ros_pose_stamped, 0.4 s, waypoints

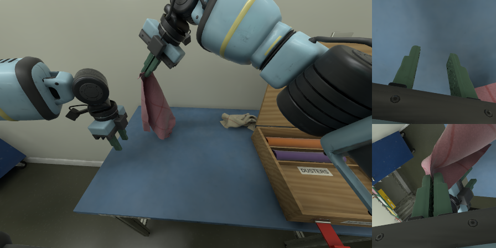R 594 164 312, 6 66 -75, -23 -72 -65, 2. L 471 261 107, -1 0 -100, 100 0 -1, 37. Base. Head 5 42. Camera 207 7 450, 74 6 -67, 9 -100 0
right_pose: {position: {x: 0.5945, y: 0.1643, z: 0.3124}, orientation: {x: -0.928, y: 0.121, z: 0.011, w: 0.351}}
right_gripper: {position: 0.0025}
left_pose: {position: {x: 0.4715, y: 0.2611, z: 0.1073}, orientation: {x: -0.707, y: -0.707, z: 0.004, w: 0.003}}
left_gripper: {position: 0.0373}
base: {forward: 0.0000, left: 0.0000, turn_left: 0.000}
head: {pan: 0.086, tilt: 0.732}

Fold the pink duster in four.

right_pose: {position: {x: 0.5945, y: 0.1642, z: 0.3125}, orientation: {x: -0.928, y: 0.121, z: 0.011, w: 0.351}}
right_gripper: {position: 0.0000}
left_pose: {position: {x: 0.4714, y: 0.2610, z: 0.1075}, orientation: {x: -0.707, y: -0.707, z: 0.004, w: 0.003}}
head: {pan: 0.084, tilt: 0.732}
